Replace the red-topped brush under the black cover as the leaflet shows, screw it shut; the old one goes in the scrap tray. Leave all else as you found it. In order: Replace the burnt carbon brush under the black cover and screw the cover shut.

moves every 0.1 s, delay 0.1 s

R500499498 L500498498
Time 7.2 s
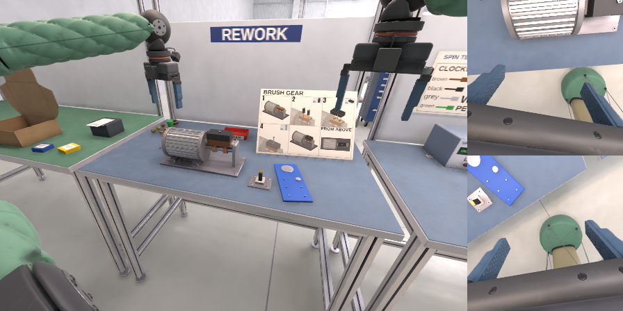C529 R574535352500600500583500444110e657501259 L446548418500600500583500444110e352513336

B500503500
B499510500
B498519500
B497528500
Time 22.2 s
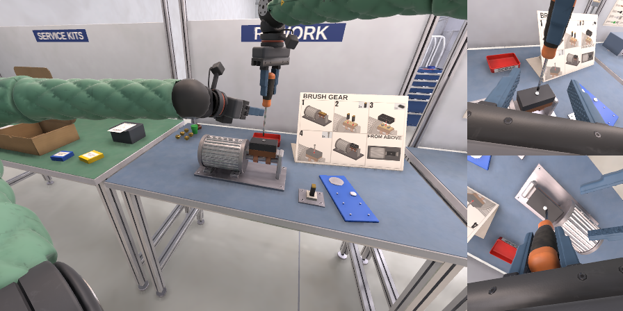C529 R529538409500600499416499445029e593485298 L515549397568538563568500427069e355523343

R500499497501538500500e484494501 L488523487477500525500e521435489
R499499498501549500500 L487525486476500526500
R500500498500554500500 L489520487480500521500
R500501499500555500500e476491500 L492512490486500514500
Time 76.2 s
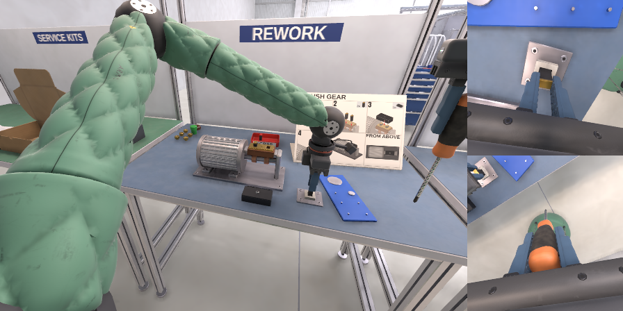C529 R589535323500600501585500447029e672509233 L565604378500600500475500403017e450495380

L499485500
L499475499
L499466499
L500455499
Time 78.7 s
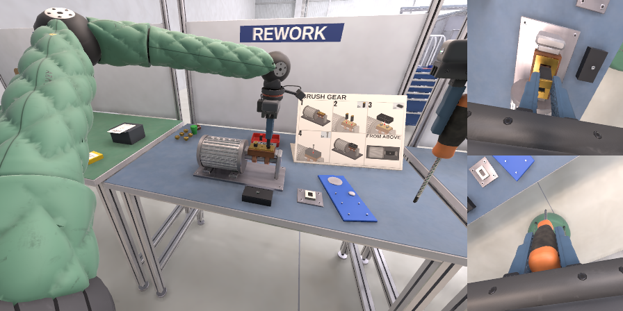C529 R589535323500600501585500447029e673509233 L533573408500600500472500404017e411500374

L501498498
hold
L501498498
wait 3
L500500499
L500501499
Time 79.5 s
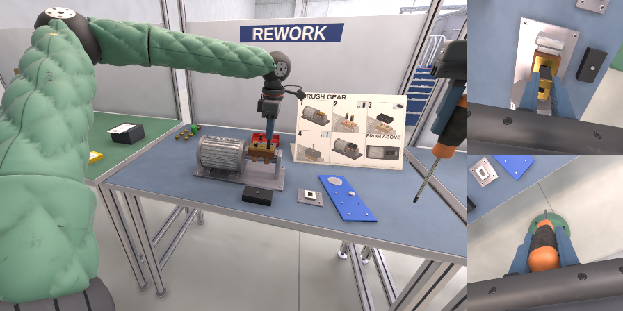C529 R589535323500600501585500447029e673509233 L533573408500600500472500404017e412499374

L500502499
L501503498
L501503498
L500501498
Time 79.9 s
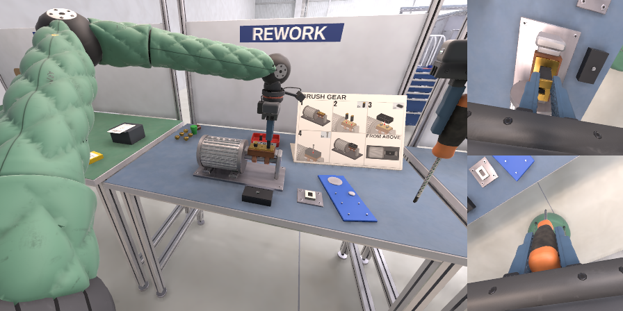C529 R589535323500600501585500447029e673509233 L533575408500600500472500404017e412500375

hold
L500498499
hold
hold
L501502498
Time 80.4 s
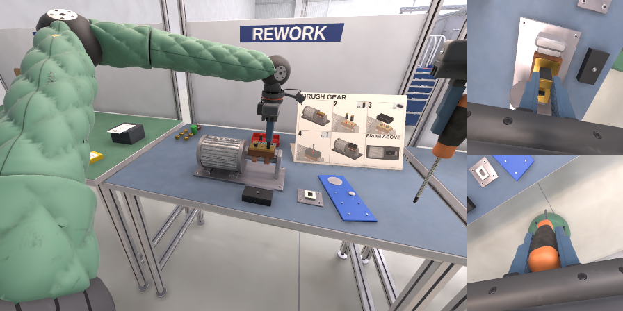C529 R589535323500600501585500447029e673509233 L533575408500600500472500404017e412500375

L500507498
L500510499
L500511499
L500510498
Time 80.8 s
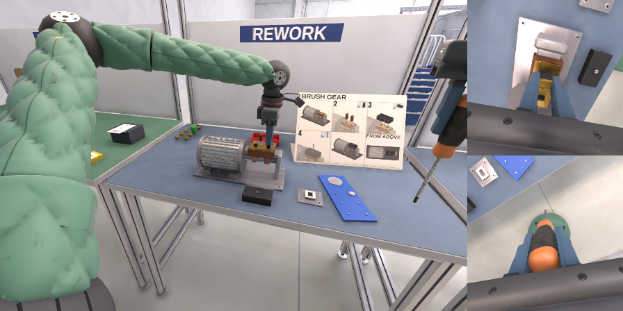C529 R589535323500600501585500447029e673509233 L533579408500600500472500404017e412501375

L500508498
L500504499
hold
hold
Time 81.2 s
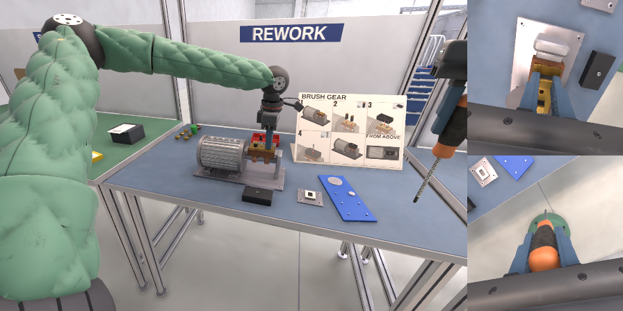C529 R589535323500600501585500447029e673509233 L533582408500600500472500404017e412502376

hold
L500501499500500500519
hold
hold
hold
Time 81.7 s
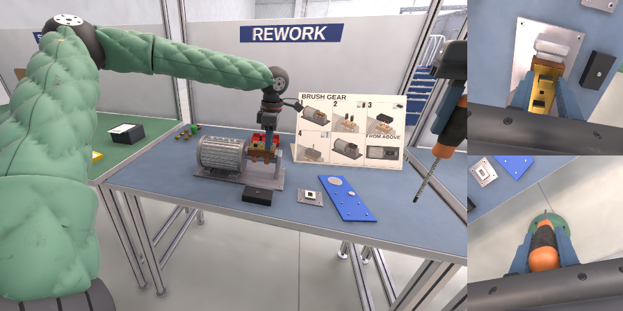C529 R589535323500600501585500447029e673509233 L533583408500600500472500404036e412502376

L500495498
L500490498
L500482497
L500473495e504496499
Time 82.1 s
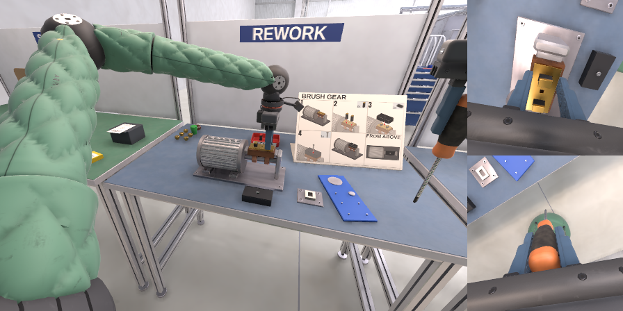C529 R589535323500600501585500447029e673509233 L533581408500600500472500404036e412502376

L497474488500500500510
L492485476
L487495465500500501523
L484501458
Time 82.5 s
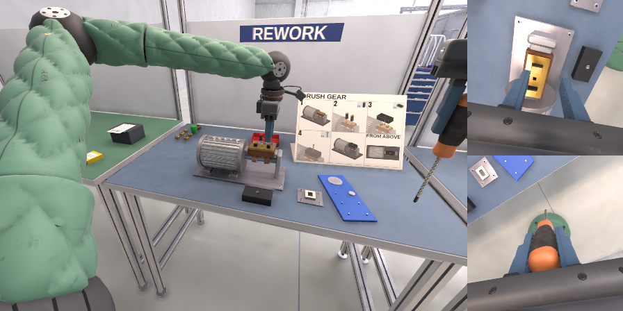C529 R589535323500600501585500447029e672509233 L531573403501600500472500404046e409499373

L484507454500500500511e485505496
L485513455e486509498
L488522463499500500505e493510502
L491534471e499511506
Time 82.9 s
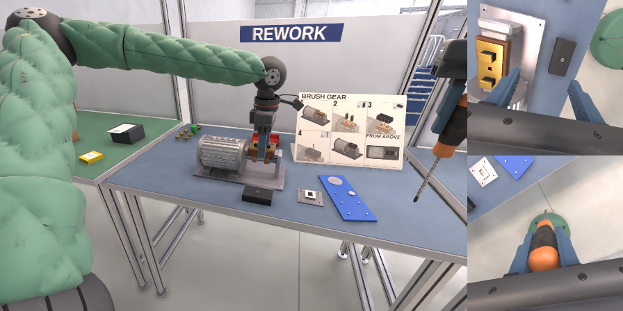C529 R589534323500600501585500447029e673509233 L525576385500600501472501404070e400500370

L495540483e505512509
L497541492e509514511
L499531497e510513511
L500520498
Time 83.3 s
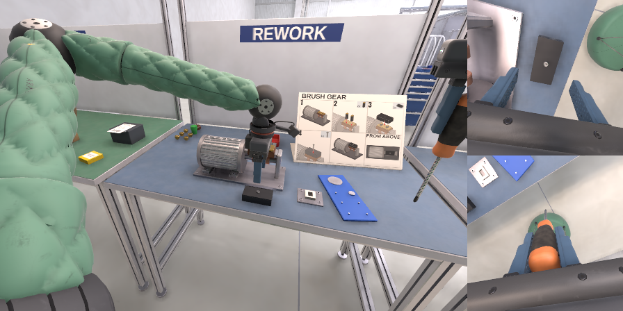C529 R589534323500600501585500447029e673509233 L522592377500600500472500404075e399505372

L500510498
L500503498
hold
hold
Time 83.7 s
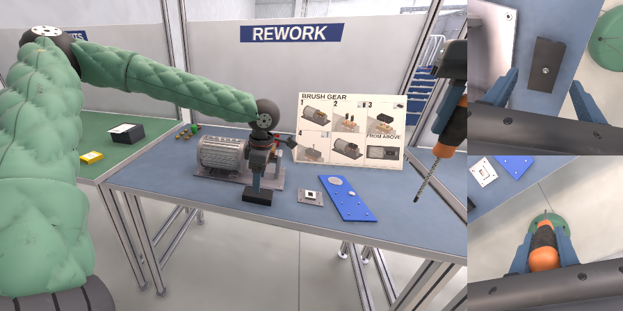C529 R589535323500600501585500447029e673509233 L522599377500600500472500404075e400507374

hold
L500503499
L500508499
L500514499
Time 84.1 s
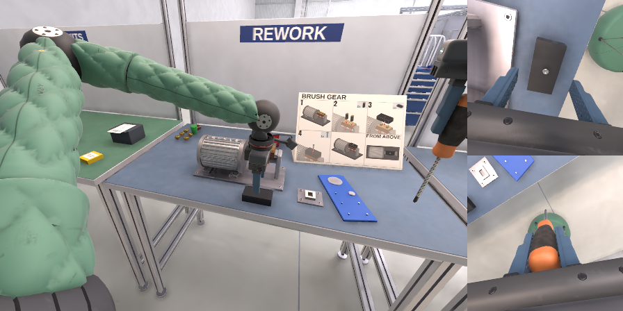C529 R589535323500600501585500447029e673509233 L522601377500600500472500404075e401508374

L500517499
L500520499
L500519499
L500514499
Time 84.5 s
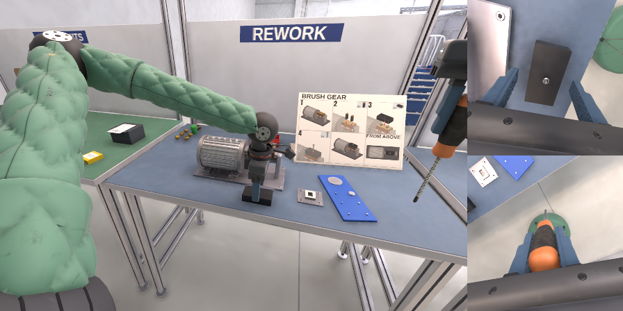C529 R589535323500600501585500447029e673509233 L522610377500600499472500404075e403510376

L500510498
L500505498
hold
hold
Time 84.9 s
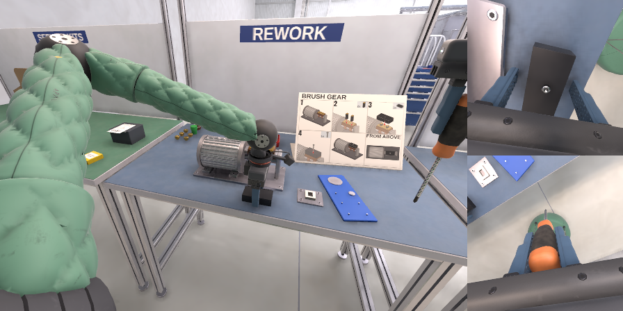C529 R589535323500600501585500447029e673509233 L522613377500600500472500404075e404511377

L500498499501500500460
L500498499501500500460
L500498499500500500460
L500498499500500500460
L500499499500500500490
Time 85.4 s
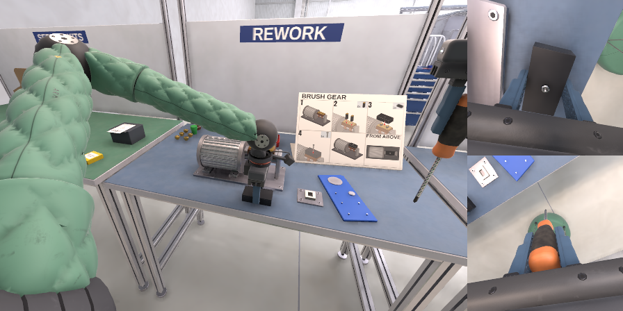C529 R589535323500600501585500447029e673509233 L522613377500600500472500404048e404511377

L500499498500500500490
L500498498500500500490
hold
hold
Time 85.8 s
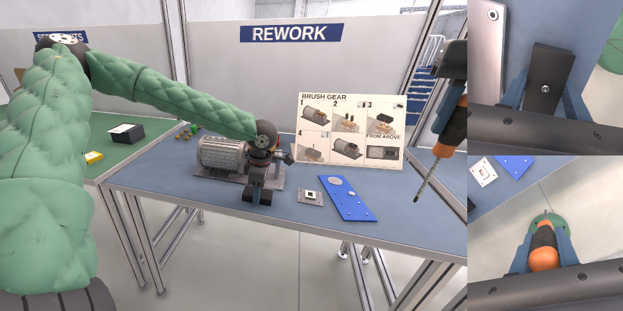C529 R589535323500600501585500447029e673509233 L522613377500600500472500404048e404511377

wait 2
L501492499e504502502
L501484499e502499500
L500471499e499494497
L500460498e497489494
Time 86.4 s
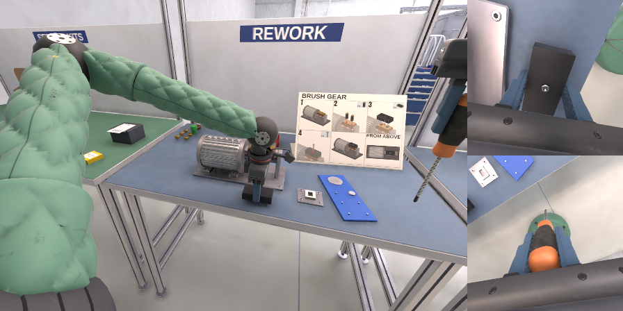C529 R589534323500600501585500447029e673509233 L522608377500600500472500404048e402509375

L500451498e497485491
L500447499e497484490
L501446503e499486492
L502450508e502489495
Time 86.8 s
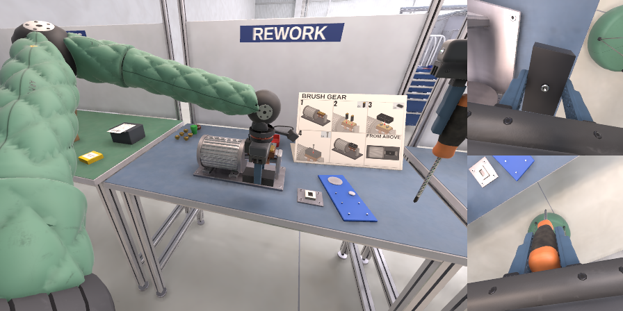C529 R589534323500600501585500447029e673509233 L522588377501600500472500404048e398503370

L505458522
L507470536
L509483545
L509493548
